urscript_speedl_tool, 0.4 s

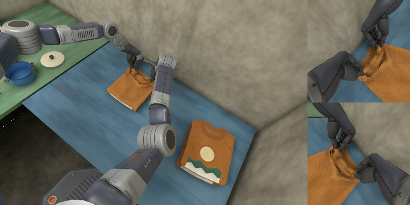R 63 685 574, -19 98 -7, 17 10 98, 1, tips 15 37 125, 21 53 126, 3 52 125, -13 48 121, -27 49 110. L -36 685 647, -2 98 -19, -89 -10 -44, 0, tips 16 -39 125, 22 -52 126, 5 -50 125, -12 -47 122, -28 -49 109. Base. Camera 1531, 9 84 53, 99 -11 0

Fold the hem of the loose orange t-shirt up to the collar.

speedl(in_tool([-0.012, 0.015, 0.037, 0.02, 0.01, 0.02]), a=5) # right
rq_move(255) # right
set_thumb([0.000, 0.000, 0.000]) # right
set_index([0.000, 0.000, 0.000]) # right
set_middle([0.000, 0.000, 0.000]) # right
set_ring([0.000, 0.000, 0.000]) # right
set_little([0.000, 0.000, 0.000]) # right
speedl(in_tool([-0.011, -0.014, 0.039, -0.02, 0.02, 0.00]), a=5) # left
rq_move(255) # left
set_thumb([0.000, 0.000, 0.000]) # left
set_index([0.000, 0.000, 0.000]) # left
set_middle([0.000, 0.000, 0.000]) # left
set_ring([0.000, 0.000, 0.000]) # left
set_little([0.000, 0.000, 0.000]) # left
set_base([0.000, 0.000, 0.000])
